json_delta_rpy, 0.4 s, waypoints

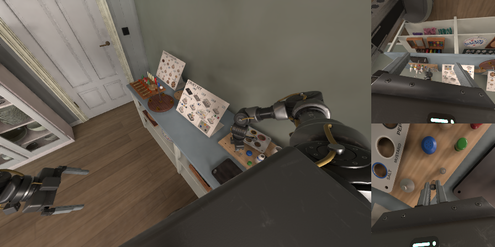R 340 -530 66, -11 -19 -98, -86 52 0, 14. L 389 249 319, -7 -57 -82, 99 -13 0, 110. Base. Camera 120 -35 815, 58 -29 -76, -45 -89 0

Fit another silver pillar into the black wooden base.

{"right": {"position": {"x": -56.6, "y": 10.8, "z": 36.5}, "rotation": {"roll": 0.0, "pitch": 0.1, "yaw": -2.2}, "grip": 0.00}, "left": {"position": {"x": -0.4, "y": 0.1, "z": 0.1}, "rotation": {"roll": 0.0, "pitch": 0.0, "yaw": -0.1}}}
